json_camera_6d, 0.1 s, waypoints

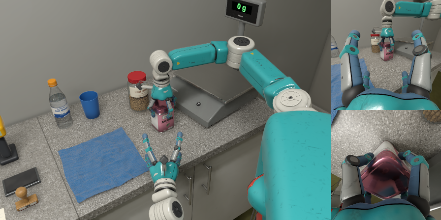R -11 4 1110, 2 80 61, 83 -35 44, 67, tips 0 -41 123, 42 0 123, 0 40 123, -38 0 123. L -8 114 873, -5 -72 69, 70 -52 -49, 126, tips 0 73 123, 73 0 123, 0 -73 123, -73 0 123. Camera 750, -3 -80 -60
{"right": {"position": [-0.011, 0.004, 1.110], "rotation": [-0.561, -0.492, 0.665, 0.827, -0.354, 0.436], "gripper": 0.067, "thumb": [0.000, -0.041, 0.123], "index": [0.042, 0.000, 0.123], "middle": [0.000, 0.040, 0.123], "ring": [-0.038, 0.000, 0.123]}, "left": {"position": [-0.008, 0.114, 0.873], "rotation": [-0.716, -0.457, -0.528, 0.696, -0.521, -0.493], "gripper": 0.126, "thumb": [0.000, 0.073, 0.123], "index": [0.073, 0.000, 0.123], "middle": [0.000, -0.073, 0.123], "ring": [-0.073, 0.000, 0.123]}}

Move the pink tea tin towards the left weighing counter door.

{"right": {"position": [-0.011, 0.003, 1.109], "rotation": [-0.550, -0.500, 0.669, 0.835, -0.341, 0.432], "gripper": 0.051, "thumb": [0.000, -0.008, 0.110], "index": [-0.004, 0.000, 0.101], "middle": [0.000, -0.005, 0.100], "ring": [0.005, 0.000, 0.100]}, "left": {"position": [-0.008, 0.114, 0.873], "rotation": [-0.707, -0.465, -0.533, 0.706, -0.516, -0.486], "gripper": 0.126, "thumb": [0.000, 0.073, 0.123], "index": [0.073, 0.000, 0.123], "middle": [0.000, -0.073, 0.123], "ring": [-0.073, 0.000, 0.123]}}
